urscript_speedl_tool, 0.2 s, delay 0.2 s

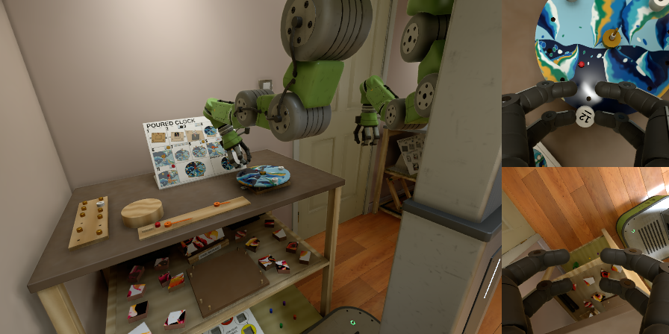R 507 286 1004, 0 100 0, 1 0 -100, 30, tips 18 -23 131, 18 23 131, -18 23 131, -18 -23 131. L -40 309 878, 42 90 -10, -23 -1 -97, 17, tips 19 17 131, 18 -16 131, -18 -17 131, -18 17 131. Base. Camera 1211, -2 34 94, 100 5 0

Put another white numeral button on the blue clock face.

speedl(in_tool([0.002, 0.000, 0.000, 0.00, 0.00, 0.00]), a=5) # right
rq_move(195) # right
set_thumb([0.000, 0.000, 0.000]) # right
set_index([0.000, 0.000, 0.000]) # right
set_middle([0.000, 0.000, 0.000]) # right
set_ring([0.000, 0.000, 0.000]) # right
speedl(in_tool([0.028, -0.048, 0.011, -0.21, 0.01, 0.36]), a=5) # left
rq_move(221) # left
set_thumb([0.000, 0.000, 0.000]) # left
set_index([0.000, 0.000, 0.000]) # left
set_middle([0.000, 0.001, -0.005]) # left
set_ring([0.000, -0.005, 0.000]) # left
set_base([0.000, 0.000, 0.00])
